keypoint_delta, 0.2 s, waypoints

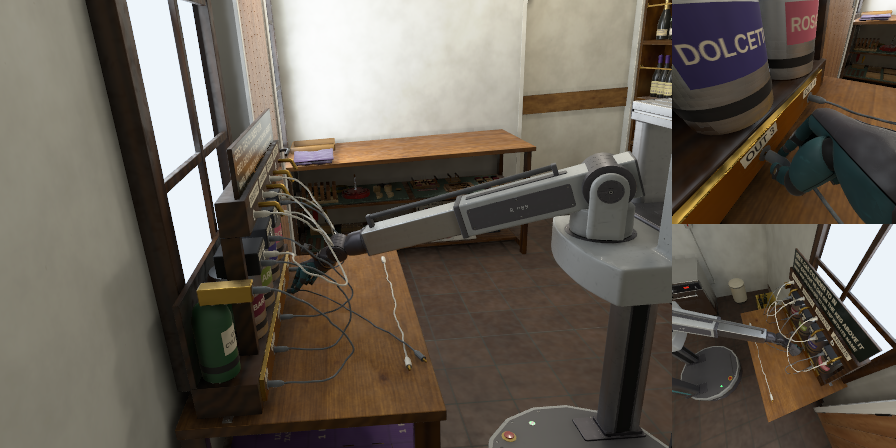R -201 751 1460, -59 77 -25, -26 11 96, 0, tips 16 36 122, 16 61 122, 7 32 70, -8 29 64, -17 31 57. Base. Camera 798, -3 34 94, 100 8 0

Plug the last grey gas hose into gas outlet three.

R498500498499499500499499499t501508497i501492498m500500500r499500499l501500501 B500500500
